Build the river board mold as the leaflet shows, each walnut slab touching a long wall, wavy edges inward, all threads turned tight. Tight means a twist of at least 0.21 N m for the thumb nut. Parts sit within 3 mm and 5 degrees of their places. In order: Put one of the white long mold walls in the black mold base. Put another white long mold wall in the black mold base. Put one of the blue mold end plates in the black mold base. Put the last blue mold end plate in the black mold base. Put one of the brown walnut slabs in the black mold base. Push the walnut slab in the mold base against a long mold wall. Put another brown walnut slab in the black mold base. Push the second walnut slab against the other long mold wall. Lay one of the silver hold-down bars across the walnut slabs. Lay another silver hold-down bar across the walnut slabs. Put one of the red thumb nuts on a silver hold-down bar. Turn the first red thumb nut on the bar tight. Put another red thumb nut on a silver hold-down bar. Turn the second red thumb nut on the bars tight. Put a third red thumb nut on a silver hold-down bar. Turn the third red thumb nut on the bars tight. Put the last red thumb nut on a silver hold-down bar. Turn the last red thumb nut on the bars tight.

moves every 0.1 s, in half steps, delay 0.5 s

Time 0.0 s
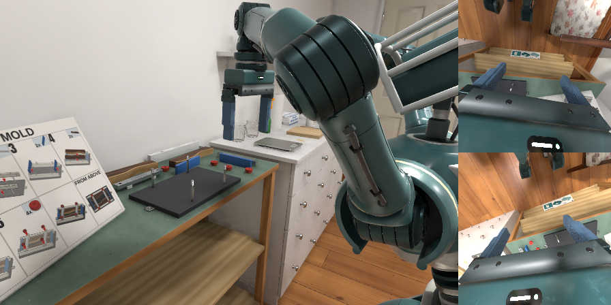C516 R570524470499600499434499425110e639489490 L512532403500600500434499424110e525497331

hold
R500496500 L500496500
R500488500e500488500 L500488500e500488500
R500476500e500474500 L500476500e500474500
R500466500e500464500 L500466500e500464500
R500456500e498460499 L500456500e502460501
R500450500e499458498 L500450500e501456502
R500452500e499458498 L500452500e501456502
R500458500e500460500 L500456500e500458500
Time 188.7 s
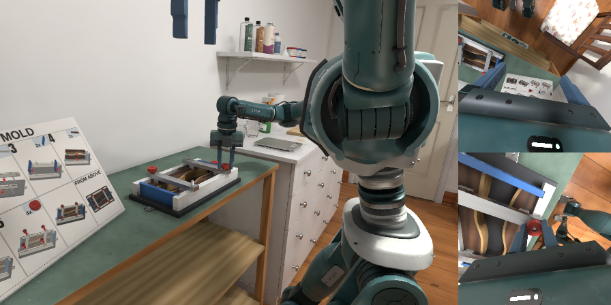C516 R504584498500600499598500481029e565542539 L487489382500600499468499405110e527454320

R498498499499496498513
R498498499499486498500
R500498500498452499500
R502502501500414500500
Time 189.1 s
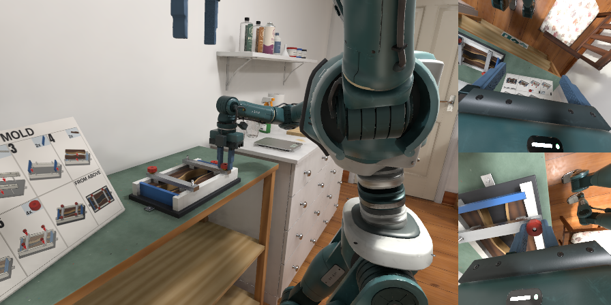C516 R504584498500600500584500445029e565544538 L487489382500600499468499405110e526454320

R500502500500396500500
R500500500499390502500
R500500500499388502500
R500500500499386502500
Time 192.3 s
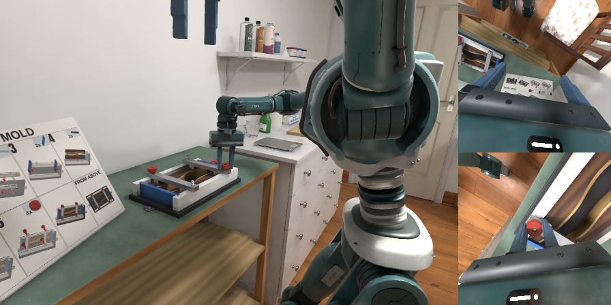C516 R504584498500600499400500499029e564532542 L487489382500600499468499405110e527455321

R498498499499610498500
R498498499499612498500
R498498499498612499500
R498498499500610500500
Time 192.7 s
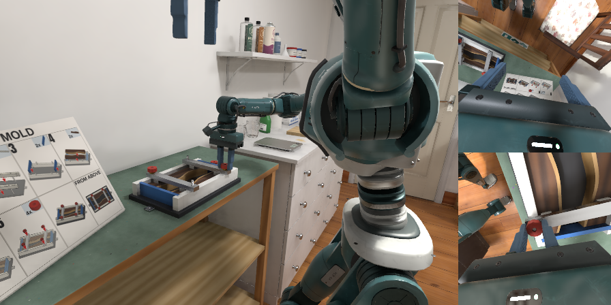C516 R504584498500600500433500574029e564534542 L487489382500600499468499405110e527455321

R498498499501610498500
R498498499501602498500e499504498
R498498499500564500500
R498498499500522500500
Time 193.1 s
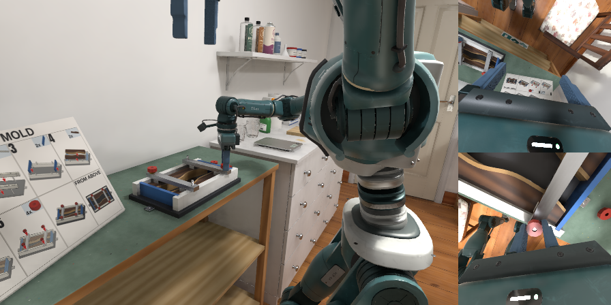C516 R504584498501600500510500599029e564537541 L487489382500600499468499405110e527455321

hold
hold
R498498499500522500500
R498498499501544498500
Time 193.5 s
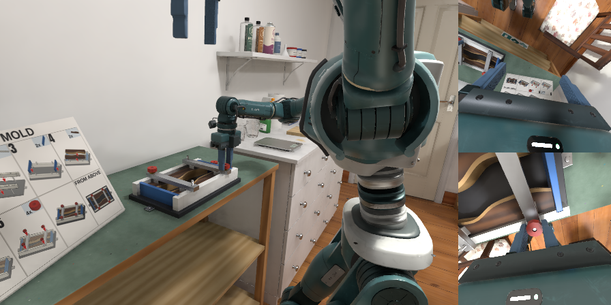C516 R504584498500600499571500570029e564538540 L487489382500600499468499405110e526454321

R498498499501552498500
R498498499501548498500
R498498499501530498500
hold
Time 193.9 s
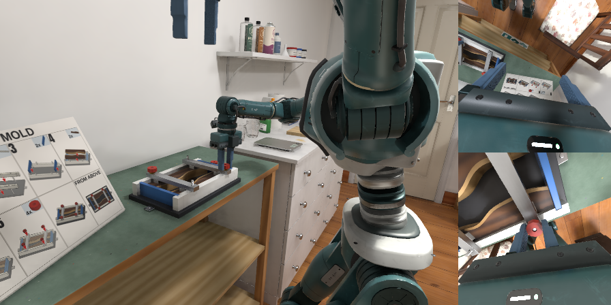C516 R504584498500600499577500564029e564538540 L487489382500600499468499405110e526454320

hold
R500498500499506498500
R500498500499510498500
R500498500501508498500
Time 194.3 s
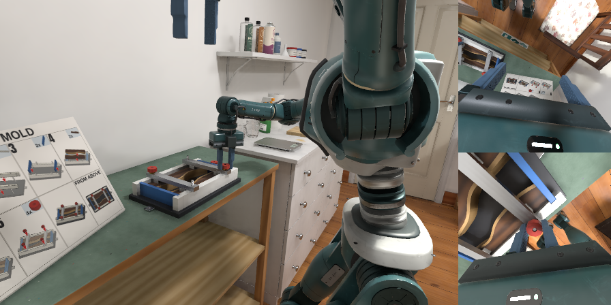C516 R504584498500600500593500537029e565540540 L487489382500600499468499405110e526454320

hold
hold
R500498500501508498500
R500498500499512498500
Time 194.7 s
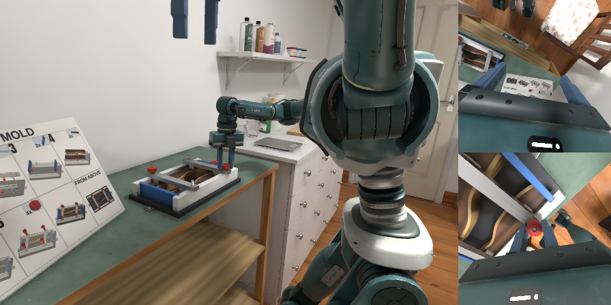C516 R504584498500600499594500533029e565540540 L487489382500600499468499405110e526454320

hold
hold
R500498500501504498500
hold
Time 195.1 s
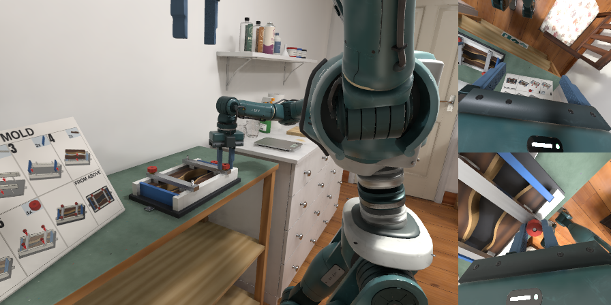C516 R504584498500600500595500532029e565540540 L487489382500600499468499405110e526454320

hold
R500498500500502500513
hold
hold
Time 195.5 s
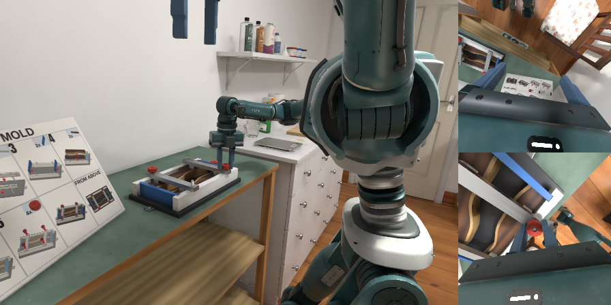C516 R504584498500600499596500528029e565540539 L487489382500600499468499405110e526454320

hold
hold
hold
R500484500
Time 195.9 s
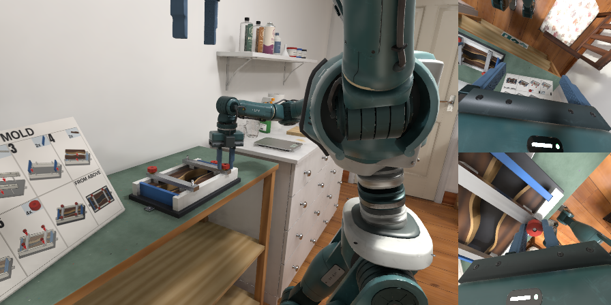C516 R504584498500600499596500527035e565540540 L487489382500600499468499405110e526454320

R499462502501498498500
R500438513500484500500
R501428525500464500500e499448518
R501448544500436500500e512446522
R502480561500414500500e531464522
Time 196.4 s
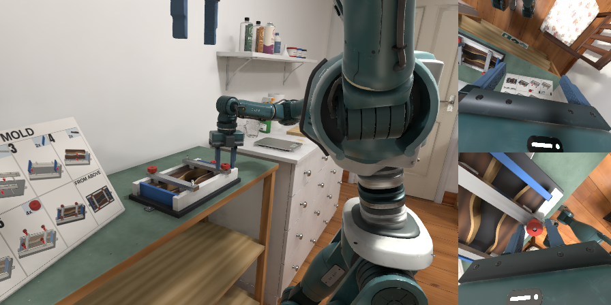C516 R504584498500600499596500527042e565540540 L487489382500600499468499405110e526454320

R502504568500406500500e536482517
R502518570499404502500
R502534568499402502500
R502548568500402500500
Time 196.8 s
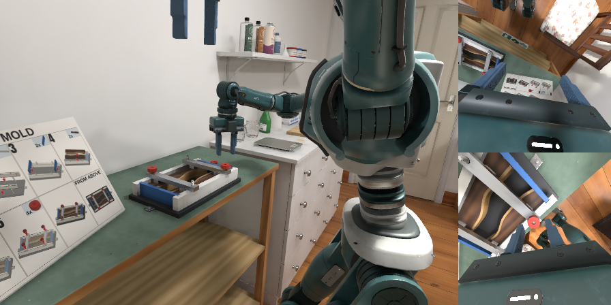C516 R504570502500600500589500546042e564533542 L487489382500600499468499405110e526454320

R502558568502402501500
R505564566501404502503
R503566564499408502500
R503564559500416500500
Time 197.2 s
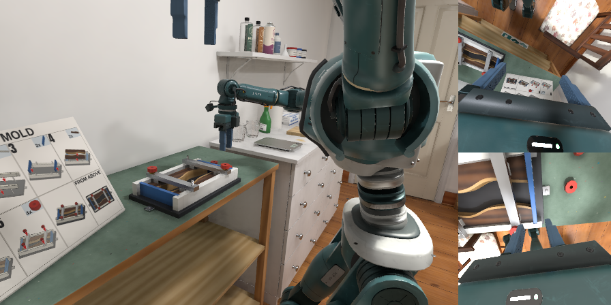C516 R504572516500600499537501593042e571528546 L487489382500600499468499405110e527455321

R501550544502436501500
R500534527501458502500
R502516513500478500500
R501504502500492500500
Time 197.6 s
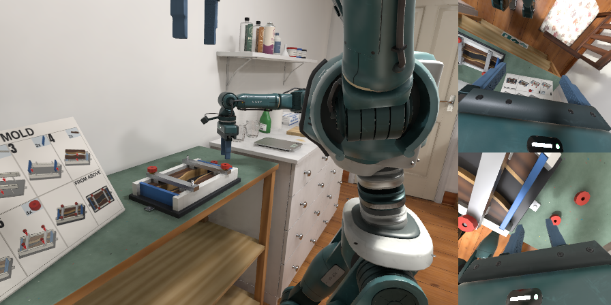C516 R505587533501600499458501591045e578529547 L487489382500600499468499405110e527455321

hold
R500500500
hold
hold
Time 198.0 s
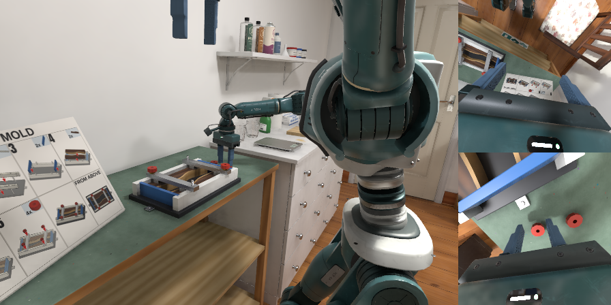C516 R505595540501600500430500572045e578531547 L487489382500600499468499405110e527455321

hold
R508500509500502500500
R516504517
R517516518500502500500
R514528517
R508530509
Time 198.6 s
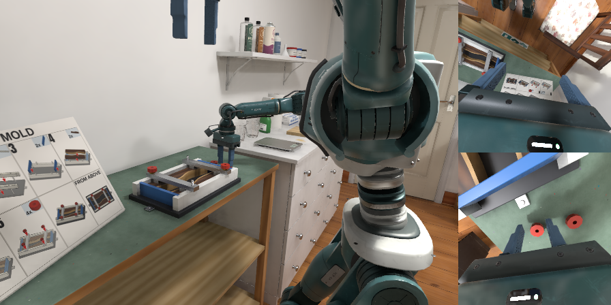C516 R505595540500600500429500570045e579531547 L487489382500600499468499405110e527455321

R503526503
R500514500
hold
R500500500
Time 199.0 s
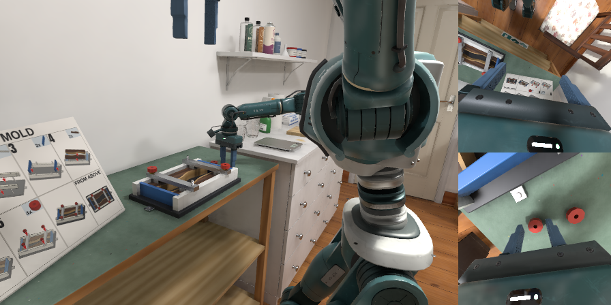C516 R508597543500600500430500571045e581531547 L487489382500600499468499405110e527455321

hold
hold
R500500500500502500460
R500500500500502500460
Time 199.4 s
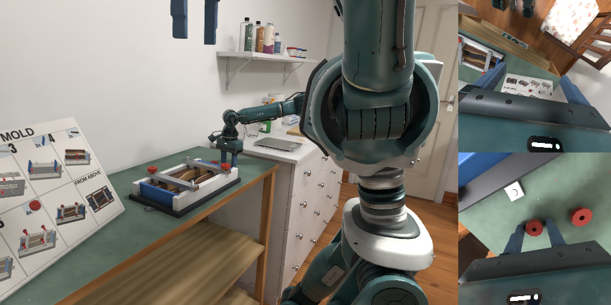C516 R509602544500600500430500571045e581532547 L487489382500600499468499405110e527455321

R500500500500500500460
hold
hold
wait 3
R501482498
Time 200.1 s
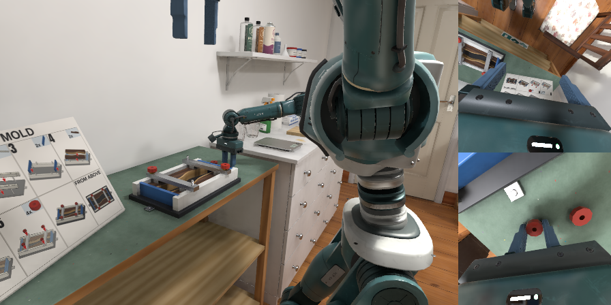C516 R509602544500600500430500572031e581532547 L487489382500600499468499405110e527455321

R498462493500494500500
R489442476500474500500
R481430452500452500500
R474424429500432500500
R468424415500420500500
R465424410501414498500
R466428408499410498500
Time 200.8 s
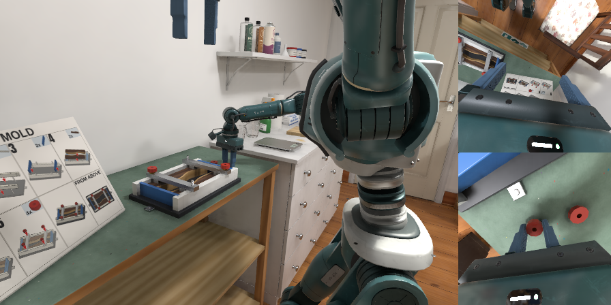C516 R509598543500600500429500570031e582531548 L487489382500600499468499405110e526455321

R464440405498408499500
R463452403500406500500e428484476
R464466401500404500500
R464478401498404499500
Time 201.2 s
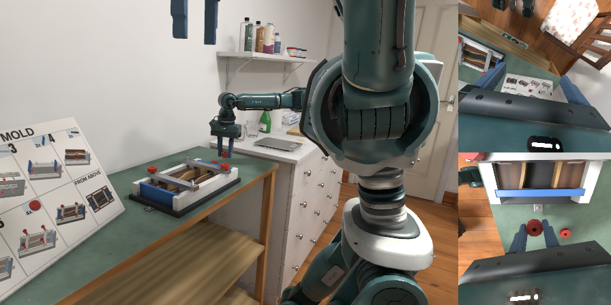C516 R503581529500600500404500529031e576528547 L487489382500600499468499405110e527455321

R464490401498404499500
R463500403499404502500
R463510403499404502500
R465516403500406500500
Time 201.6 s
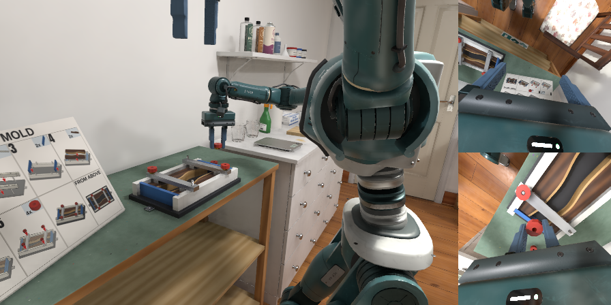C516 R494567505500600501412501452031e556524540 L487489382500600499468499405110e527455321

R467522408500410500500
R469522417499418502500
R476518436498438501500
R485512460499462502500
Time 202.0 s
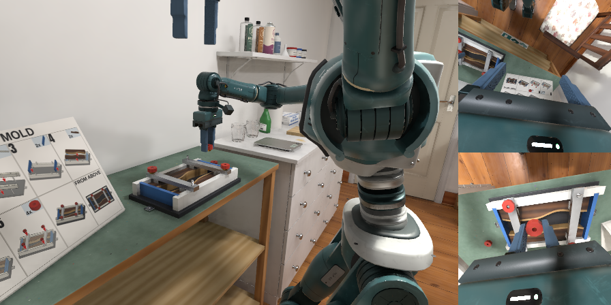C516 R487566483501600500468500405031e540524529 L487489382500600499468499405110e527455321

R493506481499482502500
R499500496500494500500
hold
R500500500
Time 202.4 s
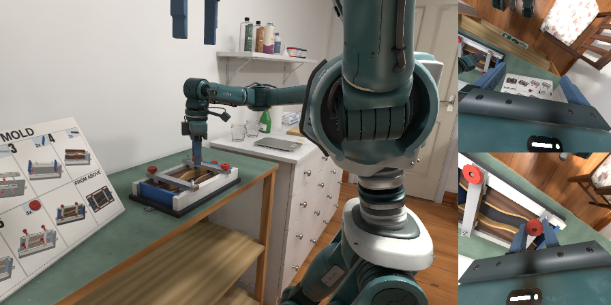C516 R480570464501600500532500405031e529525516 L487489382500600499468499405110e527455321

hold
hold
hold
R500514500
